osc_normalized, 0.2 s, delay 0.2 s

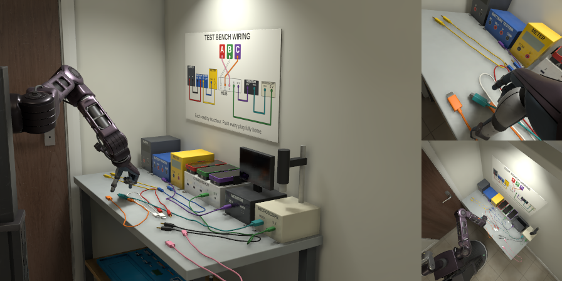R 346 -400 50, 13 24 -96, 65 -75 -10, 49, tips 13 -3 105, 13 82 105, 5 36 63, -8 34 55, -18 33 50. Base. Camera -1281 -290 523, 95 -25 -19, -25 -97 0

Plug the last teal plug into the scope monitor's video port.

[-0.012, 0.075, 0.021, 0.051, 0.041, -0.021, -0.23, 0.000, 0.000, 0.000, 0.000, 0.000, 0.000, 0.000, 0.000, 0.000, 0.000, 0.000, 0.000, 0.000, 0.000, 0.000, 0.000, 0.000, 0.000]
